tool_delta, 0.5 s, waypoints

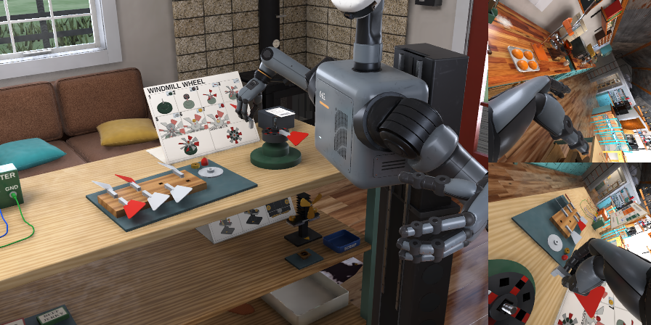R -4 598 1904, -12 97 23, -81 4 -59, 6, tips 17 34 123, 24 58 124, 6 56 124, -13 42 56. L 223 364 709, -98 1 22, 21 -34 92, 96, tips 17 13 122, 29 -106 124, 6 -107 125, -18 -107 121. Base. Camera 772, -1 38 93, 100 3 0

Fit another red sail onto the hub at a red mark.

R498419512495528500494t503522492i499490496m500490495r500500500 L500500500500500500500 B500500500
